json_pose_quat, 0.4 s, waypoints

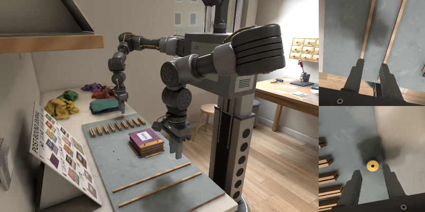R 452 -372 882, 0 0 -100, 1 -100 0, 37. L 456 265 952, 0 0 -100, 0 -100 0, 29. Base. Camera 790 785 1371, -43 -83 -36, -88 47 -1
{"right": {"position": [0.452, -0.372, 0.882], "rotation": [0.001, 1.000, 0.004, -0.001], "gripper": 0.037}, "left": {"position": [0.456, 0.265, 0.952], "rotation": [0.000, -1.000, -0.001, 0.001], "gripper": 0.029}, "base": [0.000, 0.000, 0.000]}

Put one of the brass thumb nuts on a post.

{"right": {"position": [0.451, -0.374, 0.847]}}
